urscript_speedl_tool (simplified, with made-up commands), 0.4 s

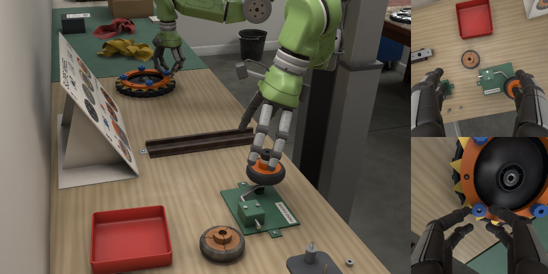R -126 564 1547, 0 100 0, -90 0 43, 32, tips 18 -24 147, 18 24 147, -18 19 146, -18 -20 145. L 103 407 725, -31 95 -9, -3 8 100, 126, tips 18 74 147, 18 -74 147, -18 -74 147, -18 74 147. Base. Camera 1438, 1 48 88, 100 -1 0

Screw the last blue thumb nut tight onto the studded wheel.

right: speedl(in_tool([0.010, 0.026, 0.001, 0.00, 0.01, -1.66]), a=5)
right: rq_move(191)
right: set_thumb([0.003, 0.001, 0.000])
right: set_index([0.000, 0.000, 0.000])
right: set_middle([0.000, 0.000, 0.000])
right: set_ring([0.000, -0.004, 0.001])
left: speedl(in_tool([0.000, 0.000, 0.000, 0.00, 0.00, 0.00]), a=5)
left: rq_move(0)
left: set_thumb([0.000, 0.000, 0.000])
left: set_index([0.000, 0.000, 0.000])
left: set_middle([0.000, 0.000, 0.000])
left: set_ring([0.000, 0.000, 0.000])
set_base([0.000, 0.000, 0.000])
